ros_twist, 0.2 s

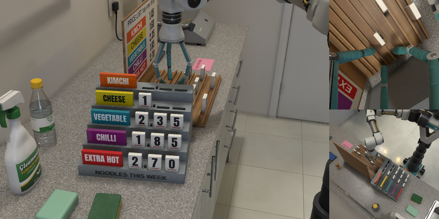R 529 -300 121, 0 0 -100, -37 93 0, 41, tips 0 -27 199, 24 13 199, -23 13 200. Base. Camera 227 921 728, 22 -84 -49, -97 -26 0

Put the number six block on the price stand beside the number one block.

twist: {linear: {x: -0.010, y: -0.074, z: -0.088}, angular: {x: -0.02, y: -0.02, z: 0.36}}
gripper: {position: 0.041}
thumb: {thumb_x: 0.000, thumb_y: 0.000, thumb_z: 0.000}
index: {index_x: 0.000, index_y: 0.000, index_z: 0.000}
middle: {middle_x: 0.000, middle_y: 0.000, middle_z: 0.000}
cmd_vel: {linear: {x: 0.000, y: 0.000}, angular: {z: 0.00}}
